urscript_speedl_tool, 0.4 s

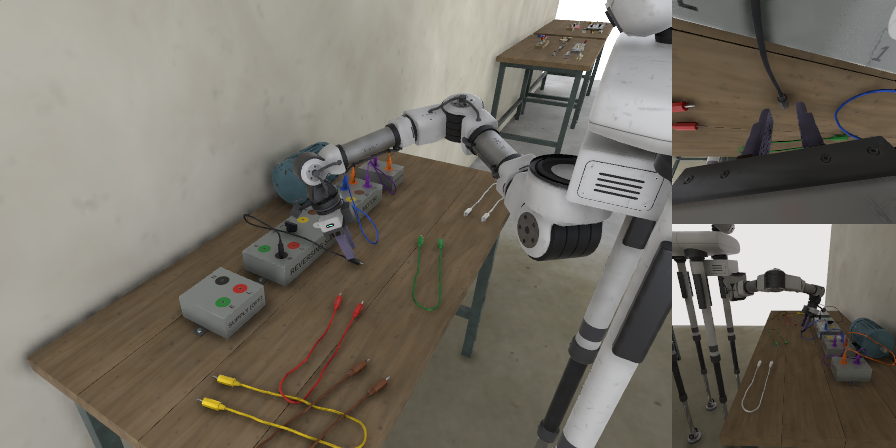R 34 600 876, 40 92 -3, 6 0 100, 31. Base. Camera 646, 0 52 86, 100 0 0

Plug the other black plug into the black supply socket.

speedl(in_tool([0.000, 0.002, 0.053, 0.05, 0.03, 0.06]), a=5)
rq_move(207)
set_base([0.000, 0.000, 0.000])
